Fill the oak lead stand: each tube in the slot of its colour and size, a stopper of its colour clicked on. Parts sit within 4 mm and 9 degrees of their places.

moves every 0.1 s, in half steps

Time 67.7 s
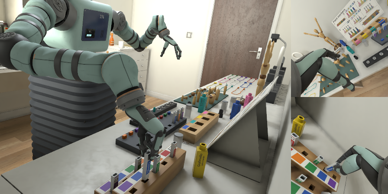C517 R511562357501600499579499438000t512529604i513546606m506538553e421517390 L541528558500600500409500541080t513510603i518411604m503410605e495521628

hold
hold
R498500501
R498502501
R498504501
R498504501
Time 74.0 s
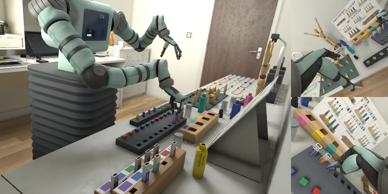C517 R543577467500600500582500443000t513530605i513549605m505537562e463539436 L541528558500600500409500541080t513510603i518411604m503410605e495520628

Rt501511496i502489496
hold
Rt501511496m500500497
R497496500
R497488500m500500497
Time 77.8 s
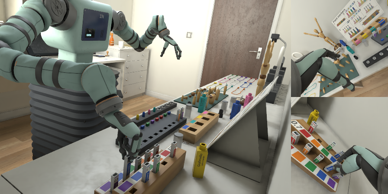C517 R499570364502600497581497441000t513531604i514549605m506538553e406522392 L541528558500600500409500541080t513510603i518411604m503410605e495521628

R500494503
hold
hold
hold
R500500500
R500502500
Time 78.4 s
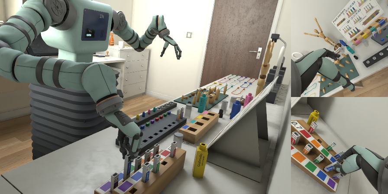C517 R500570364502600497581497441000t513531604i514549605m506538553e407522393 L541528558500600500409500541080t513510603i518411604m503410605e495521628

R498504501
R498506501
R498508501
R498506501
hold
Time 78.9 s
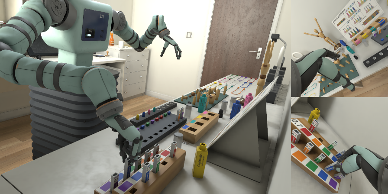C517 R500572364502600497581497441000t513531604i514549605m506538553e407523393 L541528558500600500409500541080t513510603i518411604m503410605e495521628

hold
hold
R498506501500502500500t502510497
R498514501
R497516500500502500500
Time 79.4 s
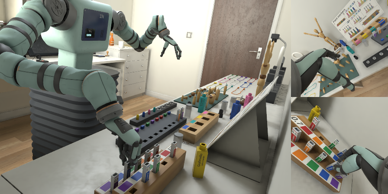C517 R500575364502600498580497440000t513531604i514548605m506538553e407524394 L541528558500600500409500541080t513510603i518411604m503410605e495521628

R498516501500502500500t502508497i501492497
R498512501502502499500t500503499i500497499
R498506501t500499500i500501500
Rt500499500i500501500
R498494501t500498500i500502500
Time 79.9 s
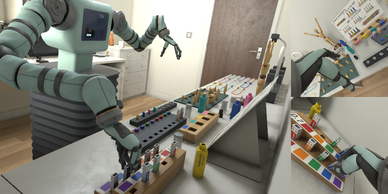C517 R500577364503600498579497439002t513529604i514550605m506538553e408526395 L541528558500600500409500541080t513510603i518411604m503410605e495521628

R497484500t500498500i500502500
R501474504t500496500i500504500
R510464528t500496500m500500502
R521460555i499502500m500499506
R532472579m500498506
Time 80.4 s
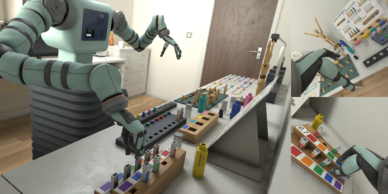C517 R503570372503600498579497439008t513525604i513554605m506537556e408524394 L541528558500600500409500541080t513510603i518411604m503410605e495521628

R540486593501498502500
R543492599m500499503
R542494602
R541496600500498500500
R541496600m500500502
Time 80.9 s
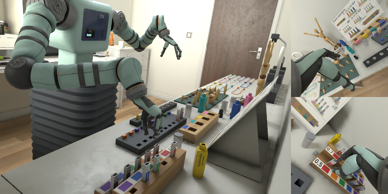C517 R515569399502600498580498440008t513525604i513554605m506535560e420533400 L541528558500600500409500541080t513510603i518411604m503410605e495521628

R541496600501498502500
R541498600m500501501
R543498599
R543496599502498499500m499501501
R541496600e564514552
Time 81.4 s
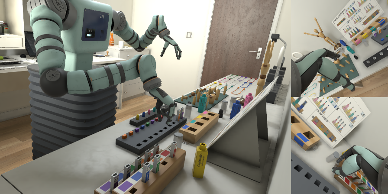C517 R527569427501600499581498441008t513525604i513554605m505536562e438541412 L541528558500600500409500541080t513510603i518411604m503410605e495521628

R540496599500498500500
R540496599501498502500
R540496599
R540496599502498499500
R540498599e558490564
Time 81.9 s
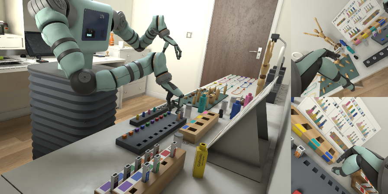C517 R539569454500600500582499443008t513525604i513554605m505536562e454543430 L541528558500600500409500541080t513510603i518411604m503410605e495520628

R541498597500498500500e558482564
R539498594e553480567
R531502578503498500500
R522506557
R511506530
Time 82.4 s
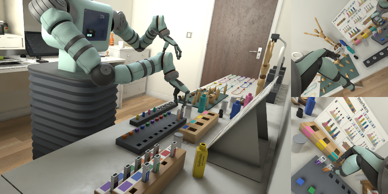C517 R549570475499600500583500444008t513525604i513554605m505536562e467538446 L541528559500600500409500541080t513510603i518411604m503410605e495520628

R501506507
hold
R498500497
hold
hold
hold
